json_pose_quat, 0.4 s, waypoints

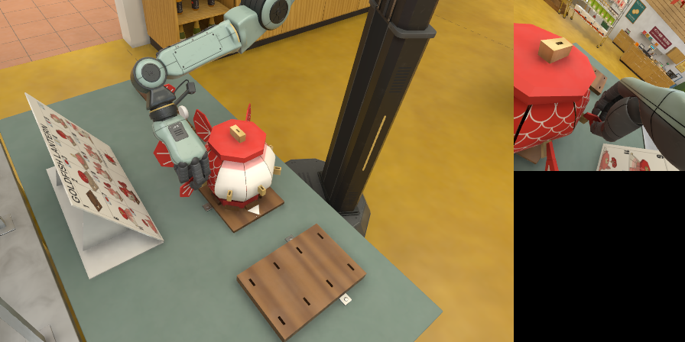R 533 437 912, -1 6 -100, -52 85 6, 13, tips 19 40 149, 31 72 150, 8 72 150, -14 49 75. Base. Camera 488 1043 1584, -13 -67 -73, -99 12 6
{"arm": {"position": [0.533, 0.437, 0.912], "rotation": [0.002, -0.268, 0.963, 0.031], "gripper": 0.013, "thumb": [0.019, 0.040, 0.149], "index": [0.031, 0.072, 0.150], "middle": [0.008, 0.072, 0.150], "ring": [-0.014, 0.049, 0.075]}, "base": [0.000, 0.000, 0.000]}

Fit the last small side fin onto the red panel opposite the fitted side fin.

{"arm": {"position": [0.546, 0.416, 0.951], "rotation": [-0.010, -0.213, 0.977, 0.024], "ring": [-0.014, 0.049, 0.079]}}
